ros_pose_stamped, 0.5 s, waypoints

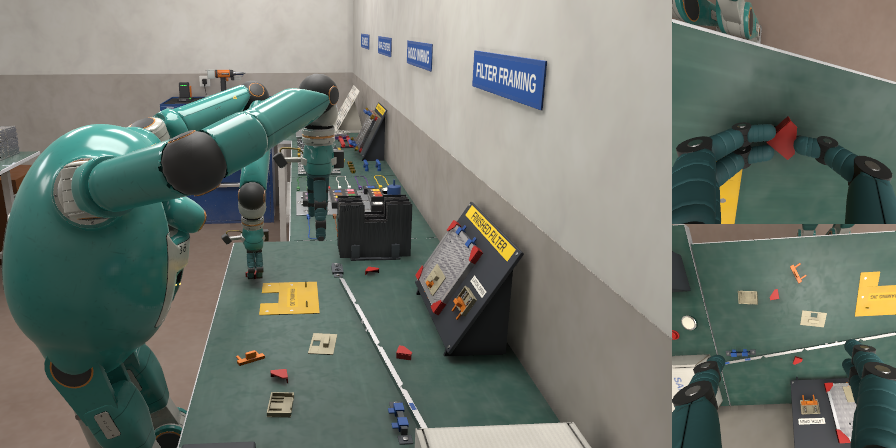R 449 -236 322, 0 0 -100, 0 100 0, 126, tips 0 -75 146, 12 74 147, -12 74 147. L 282 264 14, -3 13 -99, -16 98 14, 17, tips 0 18 129, 12 -16 131, -12 -17 131. Base. Camera 410 -1377 676, 6 95 -30, 100 -6 0
right_pose: {position: {x: 0.4487, y: -0.2361, z: 0.3216}, orientation: {x: 0.001, y: -1.000, z: 0.001, w: 0.001}}
right_gripper: {position: 0.1261}
right_thumb: {thumb_x: 0.0000, thumb_y: -0.0749, thumb_z: 0.1456}
right_index: {index_x: 0.0115, index_y: 0.0736, index_z: 0.1467}
right_middle: {middle_x: -0.0115, middle_y: 0.0736, middle_z: 0.1467}
left_pose: {position: {x: 0.2821, y: 0.2636, z: 0.0142}, orientation: {x: 0.084, y: -0.994, z: -0.067, w: 0.011}}
left_gripper: {position: 0.0174}
left_thumb: {thumb_x: 0.0000, thumb_y: 0.0180, thumb_z: 0.1292}
left_index: {index_x: 0.0115, index_y: -0.0160, index_z: 0.1305}
left_middle: {middle_x: -0.0115, middle_y: -0.0170, middle_z: 0.1309}
base: {forward: 0.0000, left: 0.0000, turn_left: 0.000}

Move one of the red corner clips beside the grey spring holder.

right_pose: {position: {x: 0.4485, y: -0.2362, z: 0.3221}, orientation: {x: 0.001, y: -1.000, z: 0.001, w: 0.000}}
left_pose: {position: {x: 0.2936, y: 0.2715, z: 0.0393}, orientation: {x: 0.232, y: -0.970, z: -0.069, w: 0.020}}
left_gripper: {position: 0.0026}
left_thumb: {thumb_x: 0.0000, thumb_y: 0.0144, thumb_z: 0.1266}
left_index: {index_x: 0.0115, index_y: -0.0139, index_z: 0.1292}
left_middle: {middle_x: -0.0115, middle_y: -0.0132, middle_z: 0.1292}
base: {forward: 0.0000, left: 0.0001, turn_left: 0.000}
